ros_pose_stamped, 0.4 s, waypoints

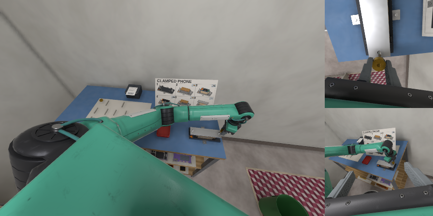R 379 -406 1373, 44 78 -45, 81 -56 -18, 110. L 588 -131 947, 2 1 -100, 99 10 2, 27. Base. Head 30 50. Camera 121 35 1559, 55 32 -77, 50 -87 0
right_pose: {position: {x: 0.3794, y: -0.4057, z: 1.3726}, orientation: {x: -0.775, y: -0.353, z: -0.423, w: 0.310}}
right_gripper: {position: 0.1100}
left_pose: {position: {x: 0.5880, y: -0.1312, z: 0.9473}, orientation: {x: 0.669, y: 0.743, z: 0.009, w: 0.003}}
left_gripper: {position: 0.0270}
base: {forward: 0.0000, left: 0.0000, turn_left: 0.000}
head: {pan: 0.523, tilt: 0.873}

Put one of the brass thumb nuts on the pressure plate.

right_pose: {position: {x: 0.3795, y: -0.4058, z: 1.3725}, orientation: {x: -0.775, y: -0.353, z: -0.423, w: 0.310}}
left_pose: {position: {x: 0.5872, y: -0.1228, z: 0.9429}, orientation: {x: 0.671, y: 0.742, z: 0.008, w: 0.000}}
left_gripper: {position: 0.0123}
base: {forward: 0.0001, left: -0.0005, turn_left: -0.001}
